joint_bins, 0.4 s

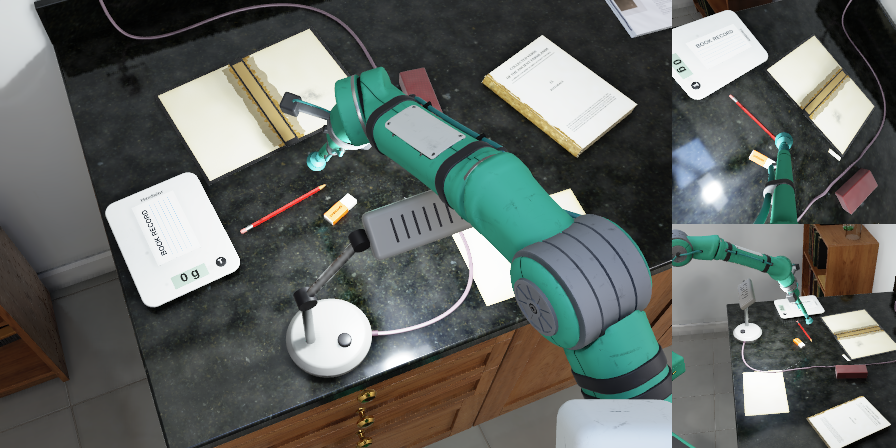R joints -54 29 17 69 -8 45 108, 498 629 100, 23 38 -90, 89 30 35, 40. Torso joints 577. Camera -166 284 1157, 46 22 -86, 40 -92 -2

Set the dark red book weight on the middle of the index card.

153 139 122 114 129 140 107 255 128
